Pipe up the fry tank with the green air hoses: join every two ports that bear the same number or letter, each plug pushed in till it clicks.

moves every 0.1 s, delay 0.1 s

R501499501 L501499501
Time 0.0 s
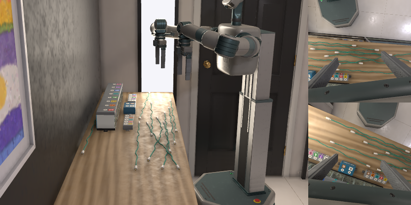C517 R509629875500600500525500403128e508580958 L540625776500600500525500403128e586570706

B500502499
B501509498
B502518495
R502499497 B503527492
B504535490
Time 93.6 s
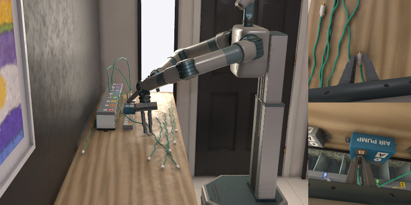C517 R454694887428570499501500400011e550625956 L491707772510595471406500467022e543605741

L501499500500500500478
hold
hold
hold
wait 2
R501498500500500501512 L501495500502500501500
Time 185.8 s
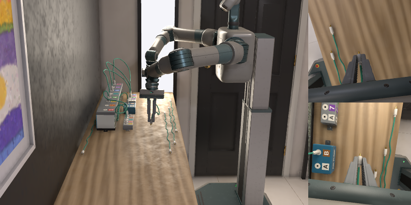C517 R494678888501599517600500495013e527584949 L496680747499599483400500508012e531583686

R483486507486521503500 L497493533513483500500
R482486507486522504500 L496492533513482501500
R481486507486521505500 L496492533513482502500
R480486507486521505500 L496492533513482502500e498504502
R479488505487521506500 L496492533513482503500
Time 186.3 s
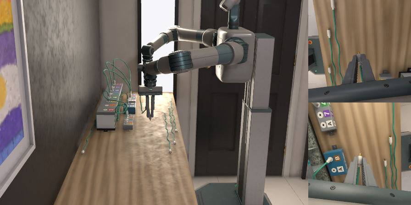C517 R487673890499600497594500466013e537584958 L494677760499600500401499483012e530585687

R477491503487521507500 L495492534513482503500
R475495500488522508500 L494493534513482504500
R473498498488521508500e509505507 L494493533513482505500
R472499498488521509500 L494494533512482505500
R472500498489521510500 L493494532512482506500
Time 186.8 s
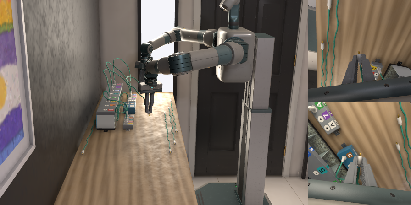C517 R477671891486597482580500440013e543586963 L491674774492598516409499459012e530587687

R472500498489522511500 L493495533512482506500
R472500499490522511500 L493495533511482507500e494510508
R471499499491521511500 L493495532511482508500
R471498499492521512500 L492494531510481509500
R471499499492521513500 L492495531510481509500
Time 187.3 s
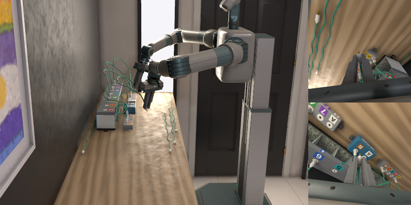C517 R465671891466591475558500419013e547590966 L488673787477594527423499437012e528592689

R471499500493521513500 L492495531510482509500
R471499501494521514500 L492494531509482510500
R471498501494521514500 L492494530509482510500
R471498501495522514500 L492494530508482511500
R471498502496522514500 L492494530508482511500e485525531
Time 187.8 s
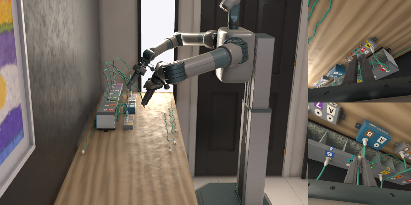C517 R452671891444580481532500405013e546596965 L484671800458586530441499419012e524600695

R471498502497521514500 L492493529507481512500
R471498503498520514500 L492493528506481512500
R468499502499516512500e481518481 L492493528506482512500
R465501502500511508500 L492493527505482512500
R462502500500506505500 L493493526504483512500
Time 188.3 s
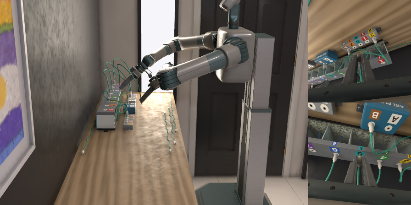C517 R440671892427569495506499400013e542605960 L480669811438575523464499407012e518610709

R462504499 L494494524504484511500
R469503499 L495494519503487509500
R477502500 L497496513502490507500
R488500499 L499496507
hold
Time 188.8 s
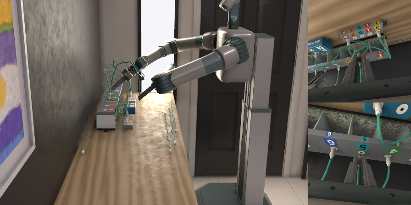C517 R426673892425567498502499400013e535607953 L477667820426566513483500402012e513620727

hold
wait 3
R501499498 L501500498
R501498497 Le499497499
hold
L501499498
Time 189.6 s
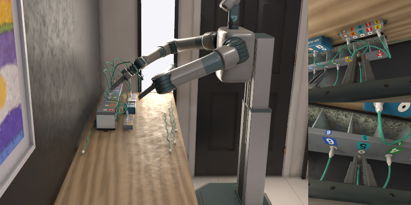C517 R425673892425566498502499400013e534607952 L477667820425565512484500401012e513621729

hold
hold
R501502498501501500500
R501504497501501499500
R501506497
